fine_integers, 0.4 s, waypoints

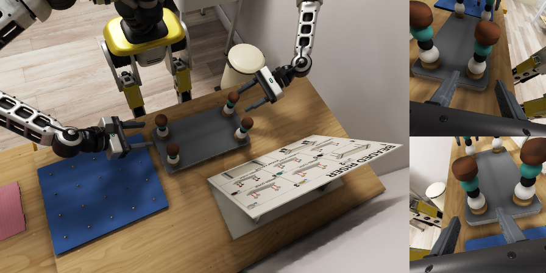R 368 -148 58, 0 85 -52, 100 -1 -1, 60. L 374 198 58, -2 -86 -51, -100 2 1, 60. Base. Camera 682 -173 740, -32 26 -91, 42 90 11
36816,-14760,5796,-16103,-15866,-8968,5957,37352,19817,5760,15744,-15958,8960,5971,0,0,0

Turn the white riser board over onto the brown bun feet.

36832,-12701,5041,-14769,-14498,-10380,5957,37441,17868,5070,14459,-14680,10102,5971,-6,1,0
